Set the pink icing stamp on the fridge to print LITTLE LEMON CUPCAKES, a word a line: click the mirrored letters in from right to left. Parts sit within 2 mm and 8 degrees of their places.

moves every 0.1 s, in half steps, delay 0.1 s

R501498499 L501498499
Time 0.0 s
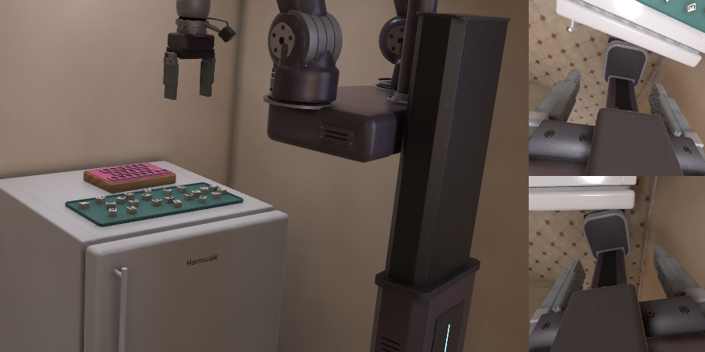C515 R521572672501600499563500577094e550453657 L464561631500600501563500577094e495452596

B500500503
B501500512
B502499524
B502499536
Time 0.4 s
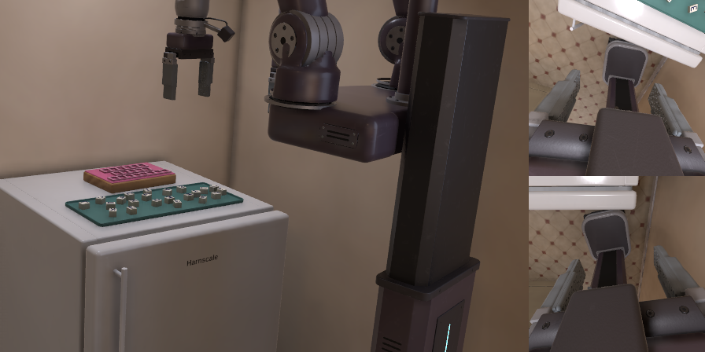C515 R519572671501600499561500580094e548453657 L463561629500600501561500579094e495452594

B503499546
B504499556
B505499565
B505499572
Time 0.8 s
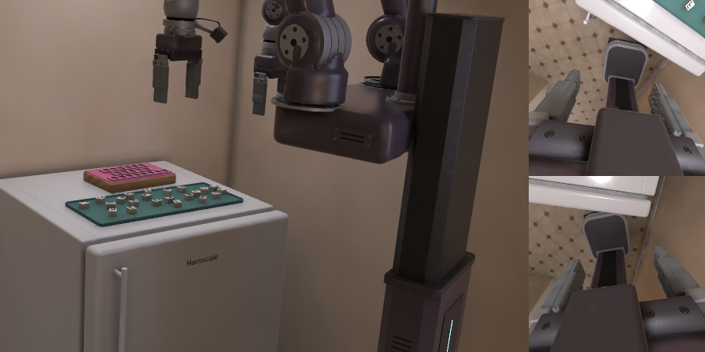C515 R504572663501600499545500589094e537453655 L457561612499600501545500589094e495452585

B505499577
B505499580
B505498581
B505498581
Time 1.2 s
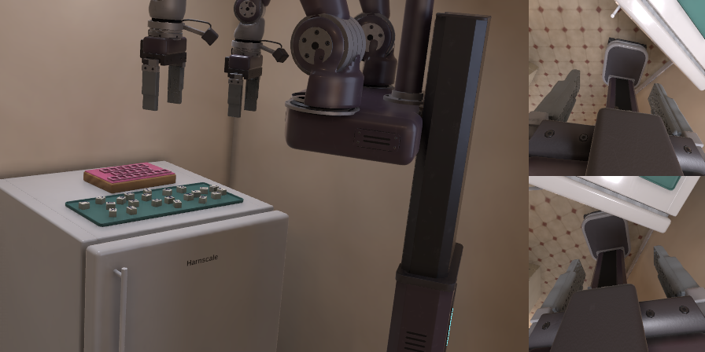C515 R491572652501600500526500596094e523453650 L455561592499600501527500596094e498452572

B505499578
B505499573
B505499567
B504499560
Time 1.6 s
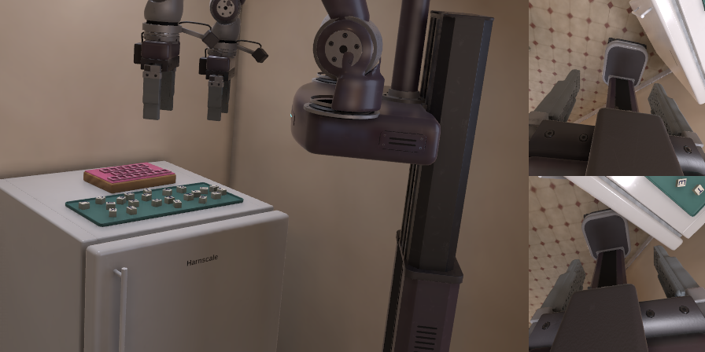C515 R479572637501600500505500600094e511453642 L457561571499600500505500600094e503452560

B504499550
B503499539
B502499528
B501500516
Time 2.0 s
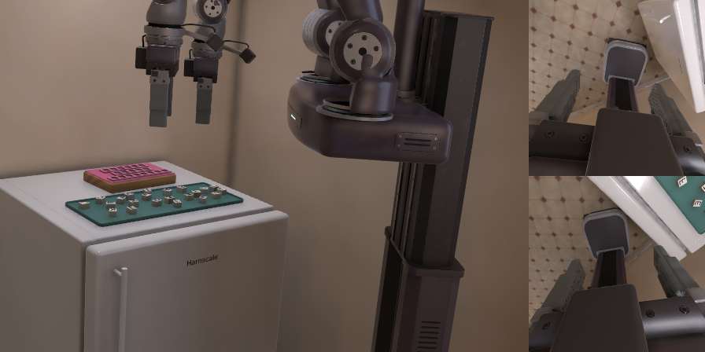C515 R473572627501600500493500600094e505453636 L460561559499600500493500600094e507452554

B500500508
B500499511
B501497523
B502496537
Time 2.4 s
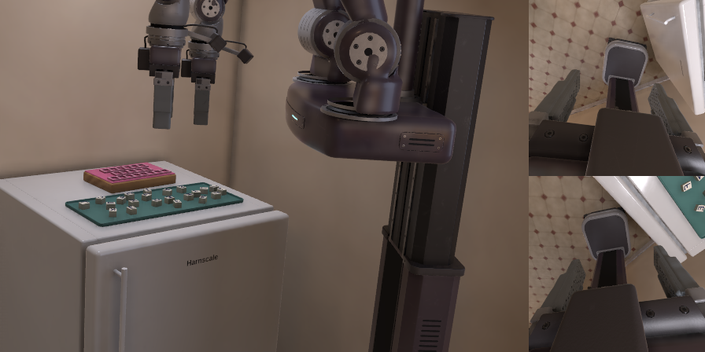C515 R472572624501600500487500599094e503453635 L462561555499600500488500599094e508452553

B503495550
B504493560
B504492568
B504492574
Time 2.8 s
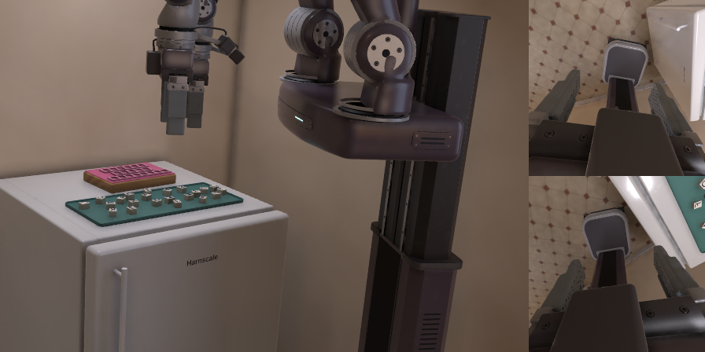C515 R467572613501600500473500596094e496453628 L468561543499600500473500596094e515452548

B505492578
B505492579
B505492577
B504493573
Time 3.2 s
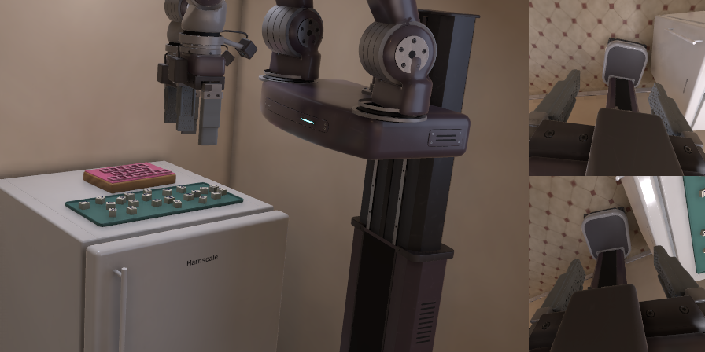C515 R464572596501600500452500588094e489453617 L480561528499600500452500588094e525452543

B504493566
B503494557
B503495547
B502497534
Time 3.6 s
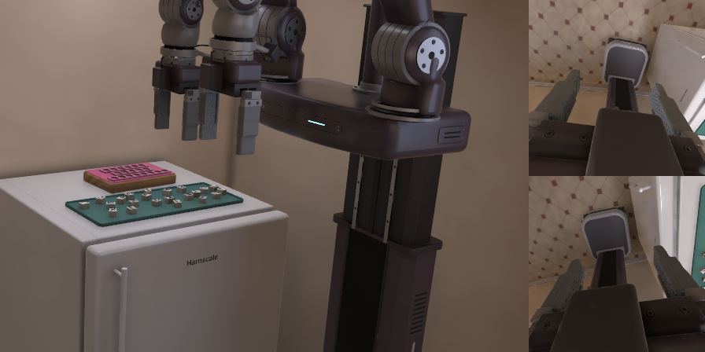C515 R464572583501600501437500578094e485453608 L492561519499600500438500578094e533452541

B501498521
hold
hold
hold
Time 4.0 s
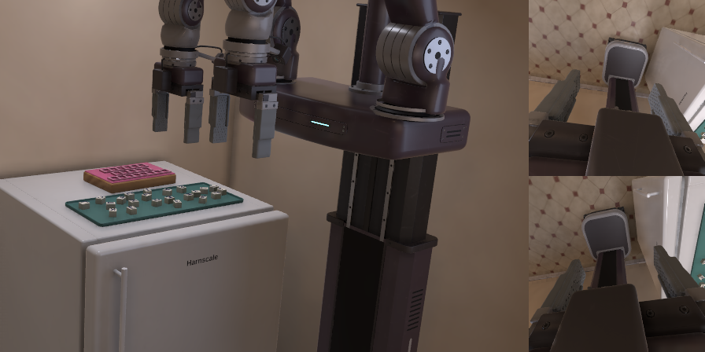C515 R465572580501600501435500576094e485453605 L495561517499600500435500576094e535452541

hold
hold
E497500
E480501
E453504
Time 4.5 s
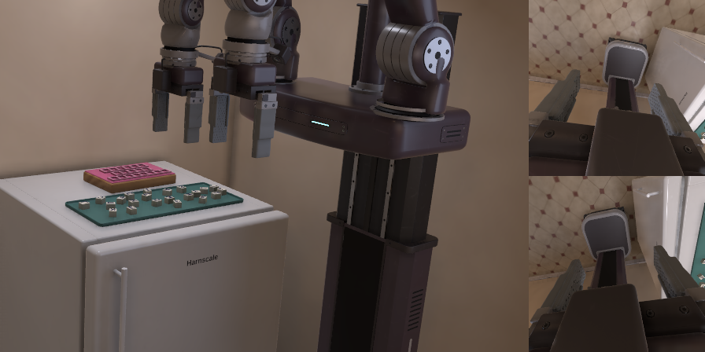C515 R465572580501600501435500576094e485453605 L495561517499600500435500576094e535452541

E419506
E387509
E363510
E349512
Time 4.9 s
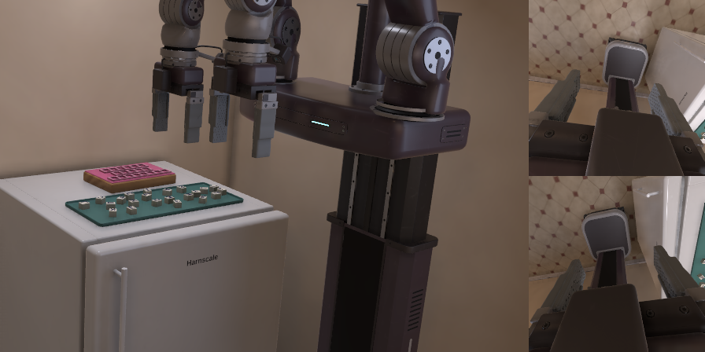C515 R465572580501600501435500576094e485453605 L495561517499600500435500576094e535452541

E347512
E356511
E378509
E408507
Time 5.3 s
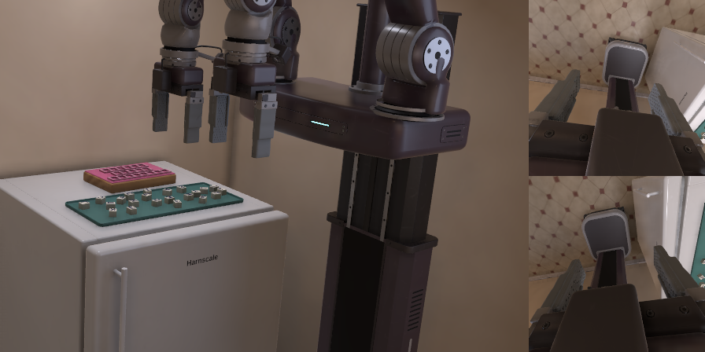C515 R465572580501600501435500576094e485453605 L495561517499600500435500576094e535452541

E445504
hold
hold
hold
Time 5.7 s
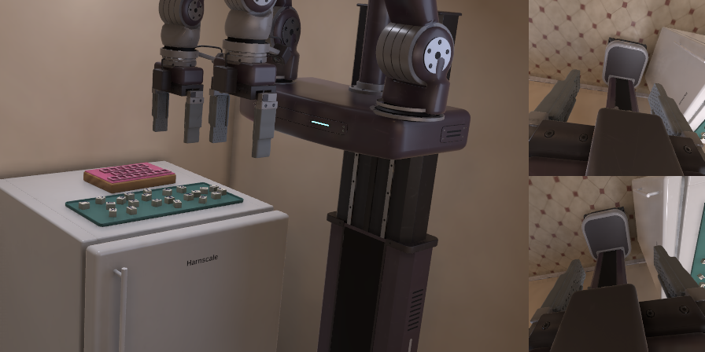C515 R465572580501600501435500576094e485453605 L495561517499600500435500576094e535452541

hold
hold
hold
R493498513500506500500
R482498529500514500500
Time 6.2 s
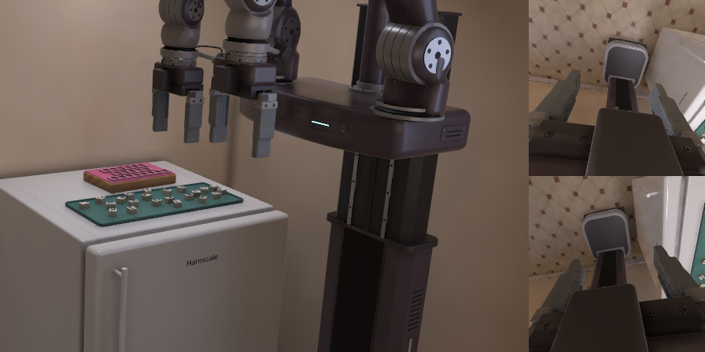C515 R464572581501600501436500577094e484453606 L495561517499600500435500576094e535452541

R465496556500524500500
R450496581501536502500
R440496604501546502500
R440494620501552502500
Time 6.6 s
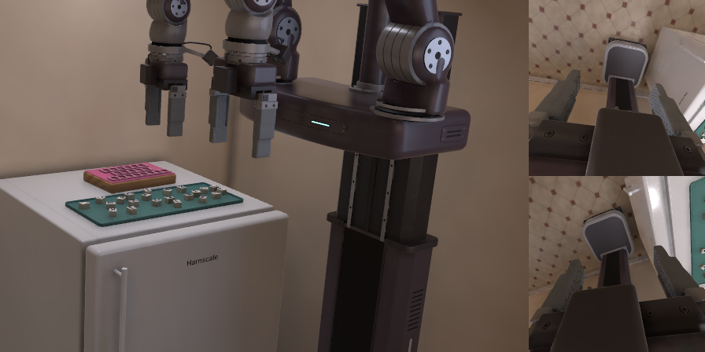C515 R453572598501600500460501592094e480452614 L495561517499600500435500576094e535452541

R445494626501556502500
R453494627502558503500
R464494628504558502500
R473492629504556502500
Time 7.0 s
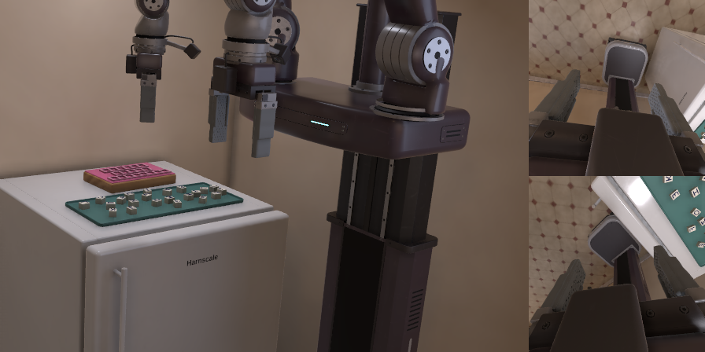C515 R445571621501600499495501600094e476452627 L495561517499600500435500576094e535452541

R482492632504556502500
R490494636504556502500
R500494635503556500500
R509494633503556500500
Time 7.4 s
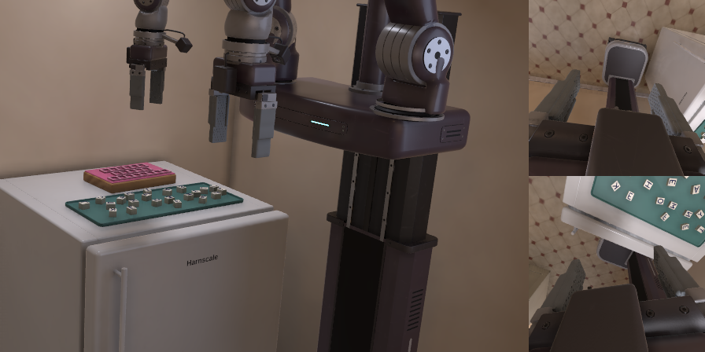C515 R442570648500600499534501594094e475452640 L495561517499600500435500576094e535452541

R517494617503550500500
R518494596503540500500
R515496567504528499500
R511496542504516499500
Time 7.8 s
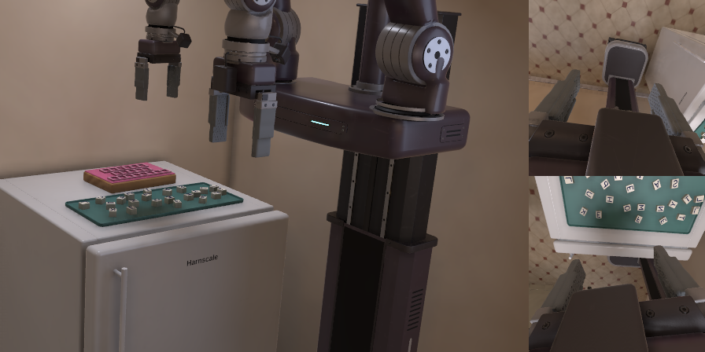C515 R444569668500600498560501580094e477453649 L495561517499600500435500576094e535452541

R506498521503508500500
hold
hold
hold
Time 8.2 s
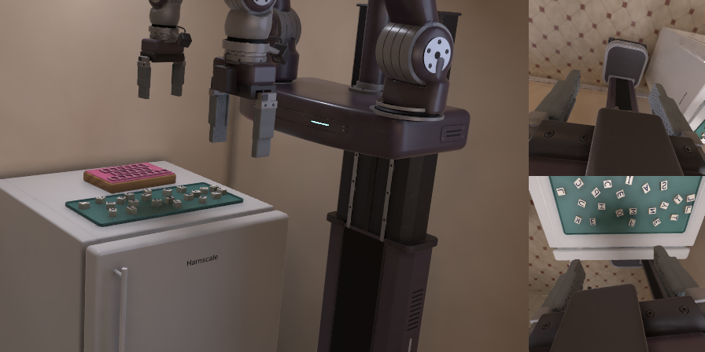C515 R445569670500600499563500578094e477453651 L495561517499600500435500576094e535452541

hold
hold
R504496499
hold
hold
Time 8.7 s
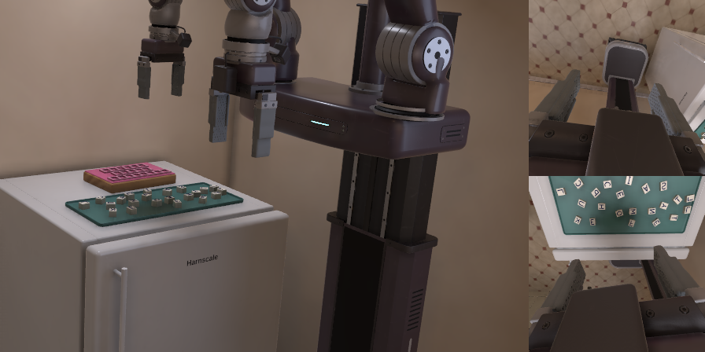C515 R445569670500600500563500578094e477453650 L495561517499600500435500576094e535452541

hold
R496508495500500500460
R487520493500500500460
R471542490500500500460
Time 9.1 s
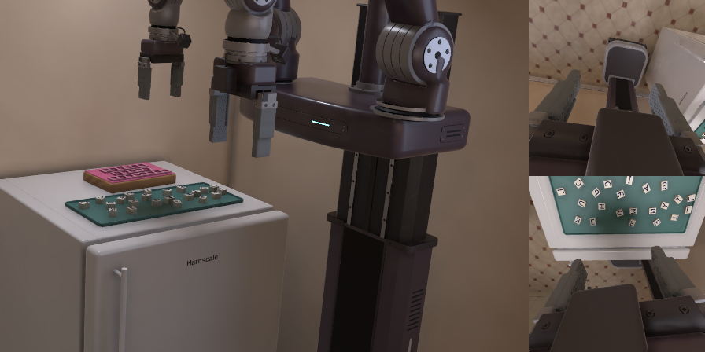C515 R444571670500600500563500578058e475454651 L495561517499600500435500576094e535452541

R458560485500502500478
R445578482
R438588480
R436592477500502503500
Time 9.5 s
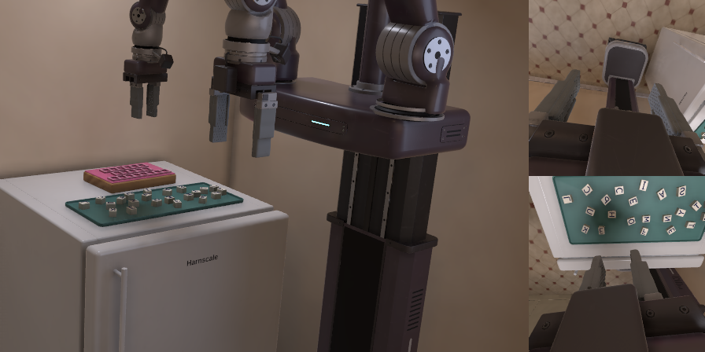C515 R433586666501600500564499577036e459466654 L495561517499600500435500576094e535452541

R436592477
R436592477
R436592477500502503500
R436594477
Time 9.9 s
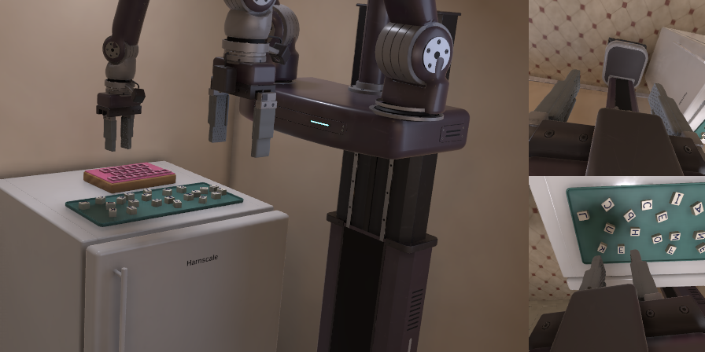C515 R419606662501600500565500576036e444484654 L494561517499600500435500576094e535452541

R437592479
R444580481501502502500
R455562485
R470542488
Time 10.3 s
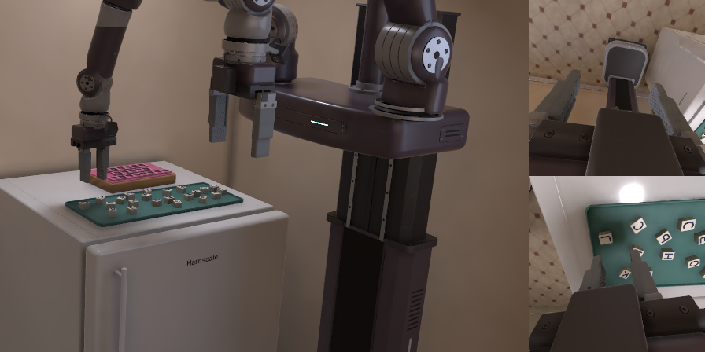C515 R406625658502600500566499575036e434502651 L494561517499600500435500576094e535452541

R482526494
R493510498
R499500498500500503500
hold
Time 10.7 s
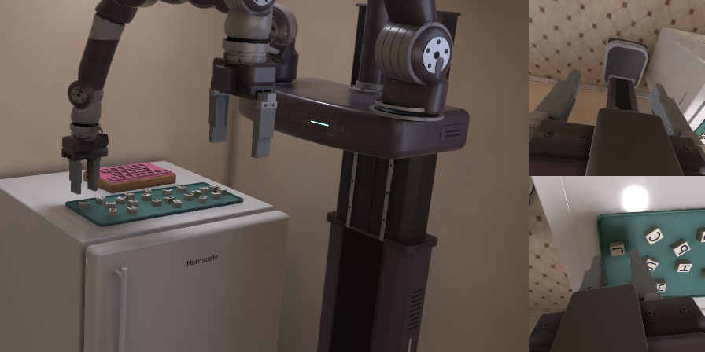C515 R405627657500600500566500575036e433506650 L495561517499600500435500576094e535452541

hold
R504512502
R502526503
R502532503
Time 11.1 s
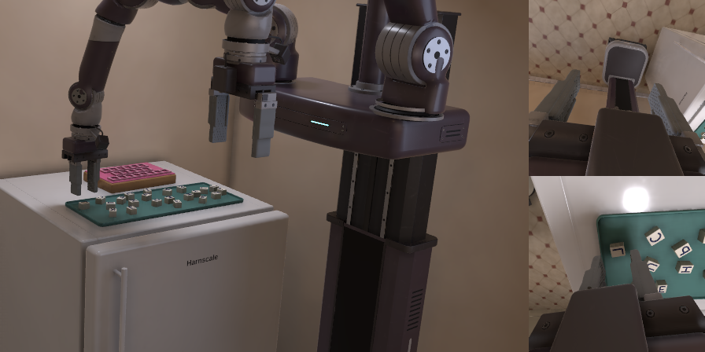C515 R405630657500600500566500575036e432508651 L495561517499600500435500576094e535452541

R501530502
R503524500
R504514499
R503504500
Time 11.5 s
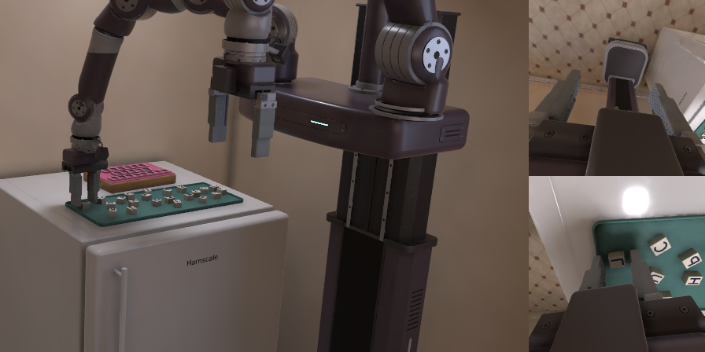C515 R405635658500600500566500575036e432513651 L494561517499600500435500576094e535452541

R503500500
hold
hold
R503498500500500500464
hold
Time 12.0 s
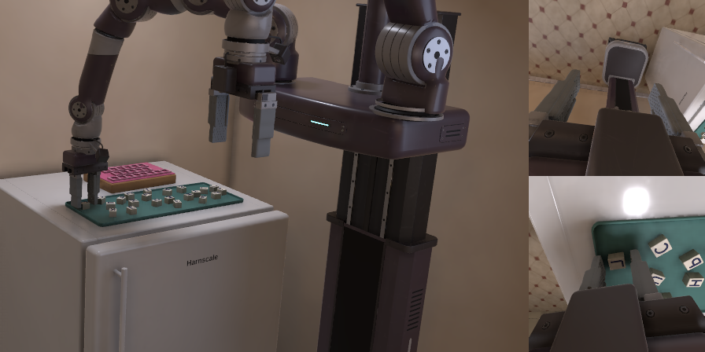C515 R405636658500600500566500575035e432514651 L494561517499600500435500576094e535452541

hold
hold
R502486499
R502466499
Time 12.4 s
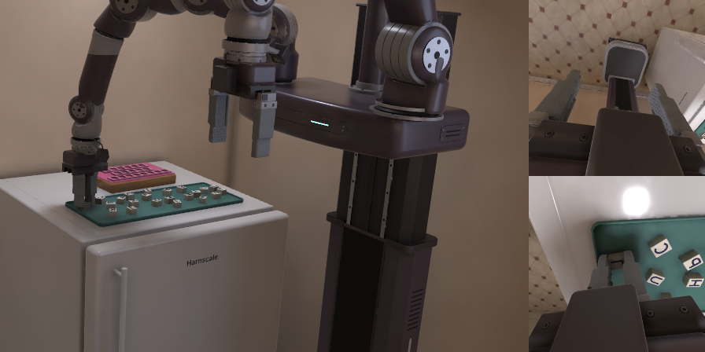C515 R405634658500600500566500575020e432513651 L494561517499600500435500576094e535452541

R503452508500504500500
R509448521500512500500
R513454546500526500500
R520466573500544500500
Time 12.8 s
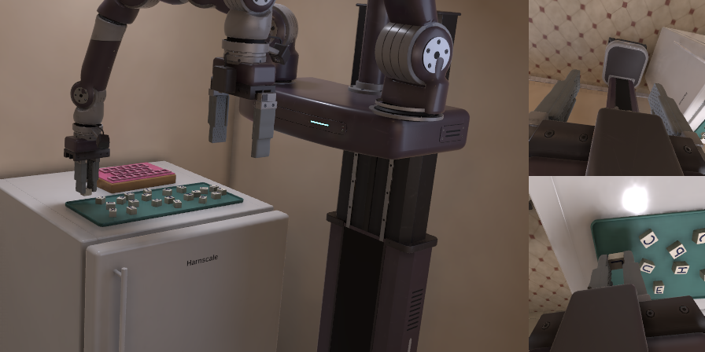C515 R406625662500600500572500569020e434504654 L495561517499600500435500576094e535452541

R528480603500558500500
R532490623500570500500
R534494632500576500500
R536496635502578499500
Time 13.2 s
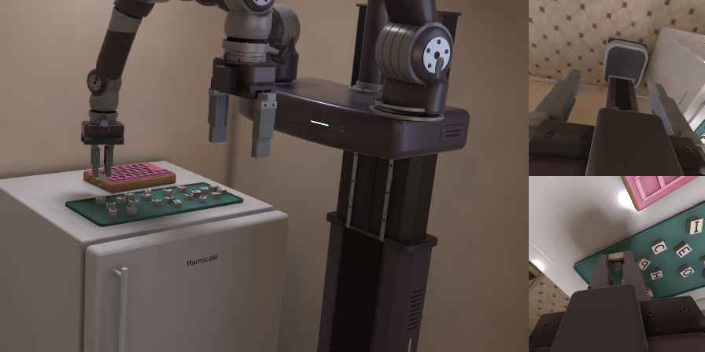C515 R411623686500600499596500528020e441504670 L494561517499600500435500576094e535452541

R536496635503578500500
R538498634503578500500
R537500637503578500500
R537502637502578499500
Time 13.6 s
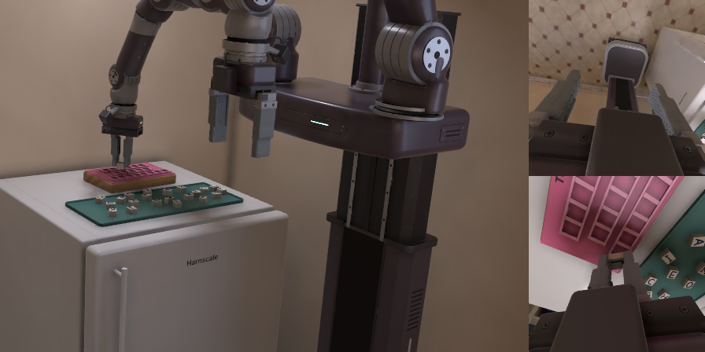C515 R418623714500600499596500473020e449510685 L495561517499600500435500576094e535452541

R534502626502572499500
R528502606503562500500
R522504579503546500500
R516502552503530500500
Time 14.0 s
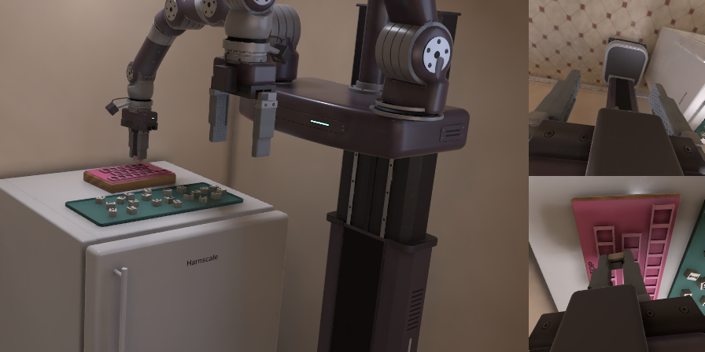C515 R424623736500600499575499434020e457521695 L495561517499600500435500576094e535452541

R507502528503516500500
hold
R500500500500502500500
hold
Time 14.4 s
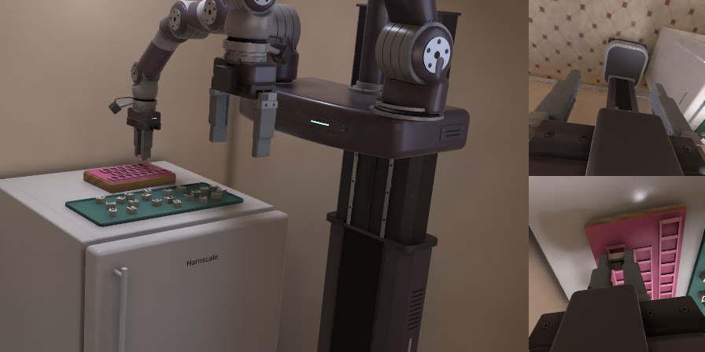C515 R425624740500600500570500429020e458524696 L495561517499600500435500576094e535452541

hold
hold
R503506498
R503516498500498500500
R503518498
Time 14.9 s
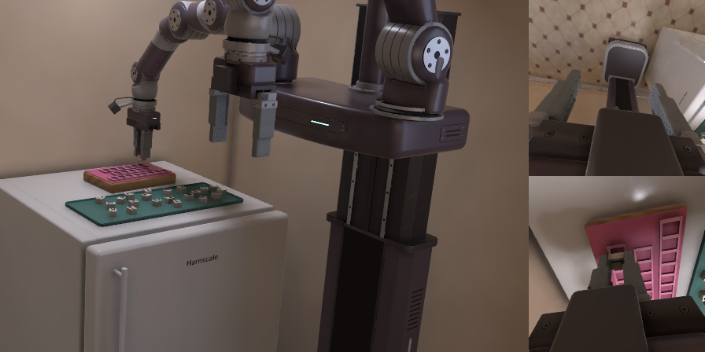C515 R425625740500600500570500429020e458526696 L495561517499600500435500576094e535452541

R502514499
R502510499501500502500
R502510499
R502506499
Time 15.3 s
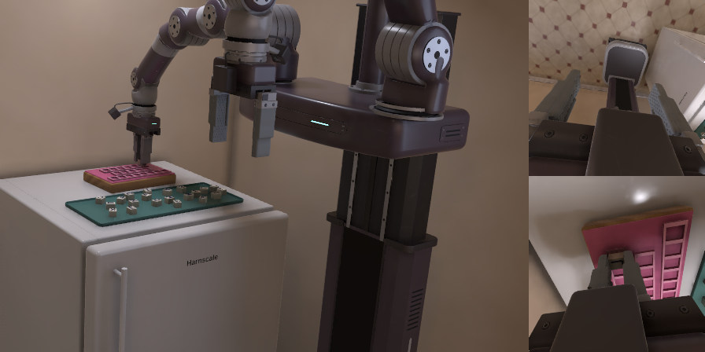C515 R425628740500600500571500429020e458529696 L495561517499600500435500576094e535452541

hold
R502502499
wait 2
R503506498
R503510498
